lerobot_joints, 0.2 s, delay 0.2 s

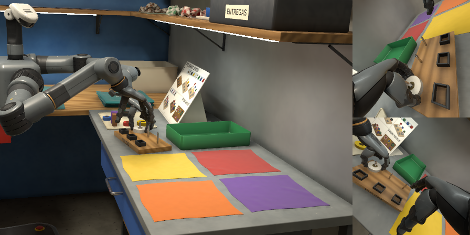R joints -37 71 57 134 83 -79 19, 400 -455 135, 0 0 -100, 100 0 0, 96, tips 17 -13 122, 29 106 124, 6 107 125, -18 107 121. L joints 94 13 -75 68 -106 56 -146, 510 -260 38, 0 -1 -100, -70 71 -1, 50, tips 17 -12 124, 26 -78 125, 6 -78 125, -14 -43 56. Torso joints 481. Base. Camera -193 -1966 549, 44 86 -24, 89 -44 5
{"right_j1.pos": -36.8, "right_j2.pos": 70.7, "right_j3.pos": 57.2, "right_j4.pos": 133.6, "right_j5.pos": 82.9, "right_j6.pos": -79.1, "right_j7.pos": 19.4, "right_grip.pos": 100, "right_thumb_x.pos": 16.8, "right_thumb_y.pos": -12.7, "right_thumb_z.pos": 121.9, "right_index_x.pos": 29.1, "right_index_y.pos": 105.9, "right_index_z.pos": 123.5, "right_middle_x.pos": 5.6, "right_middle_y.pos": 107.0, "right_middle_z.pos": 124.6, "right_ring_x.pos": -18.0, "right_ring_y.pos": 106.8, "right_ring_z.pos": 121.1, "left_j1.pos": 93.8, "left_j2.pos": 13.1, "left_j3.pos": -74.7, "left_j4.pos": 68.0, "left_j5.pos": -106.4, "left_j6.pos": 56.3, "left_j7.pos": -146.1, "left_grip.pos": 52, "left_thumb_x.pos": 16.9, "left_thumb_y.pos": -11.8, "left_thumb_z.pos": 123.5, "left_index_x.pos": 26.4, "left_index_y.pos": -77.9, "left_index_z.pos": 124.6, "left_middle_x.pos": 5.6, "left_middle_y.pos": -78.2, "left_middle_z.pos": 124.5, "left_ring_x.pos": -13.6, "left_ring_y.pos": -42.8, "left_ring_z.pos": 56.3, "t1.pos": 481.4, "forward.pos": 0.0, "left.pos": 0.0, "turn_left.pos": 0.0}

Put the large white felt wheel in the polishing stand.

{"right_j1.pos": -36.8, "right_j2.pos": 70.7, "right_j3.pos": 57.2, "right_j4.pos": 133.6, "right_j5.pos": 82.9, "right_j6.pos": -79.1, "right_j7.pos": 19.4, "right_grip.pos": 100, "right_thumb_x.pos": 16.8, "right_thumb_y.pos": -12.7, "right_thumb_z.pos": 121.9, "right_index_x.pos": 29.1, "right_index_y.pos": 105.9, "right_index_z.pos": 123.5, "right_middle_x.pos": 5.6, "right_middle_y.pos": 107.0, "right_middle_z.pos": 124.6, "right_ring_x.pos": -18.0, "right_ring_y.pos": 106.8, "right_ring_z.pos": 121.1, "left_j1.pos": 93.8, "left_j2.pos": 13.1, "left_j3.pos": -74.7, "left_j4.pos": 68.0, "left_j5.pos": -106.4, "left_j6.pos": 56.4, "left_j7.pos": -146.1, "left_grip.pos": 52, "left_thumb_x.pos": 16.9, "left_thumb_y.pos": -10.6, "left_thumb_z.pos": 123.5, "left_index_x.pos": 26.4, "left_index_y.pos": -79.0, "left_index_z.pos": 124.6, "left_middle_x.pos": 5.6, "left_middle_y.pos": -79.2, "left_middle_z.pos": 124.5, "left_ring_x.pos": -13.4, "left_ring_y.pos": -42.9, "left_ring_z.pos": 56.3, "t1.pos": 481.2, "forward.pos": 0.0, "left.pos": 0.0, "turn_left.pos": 0.0}
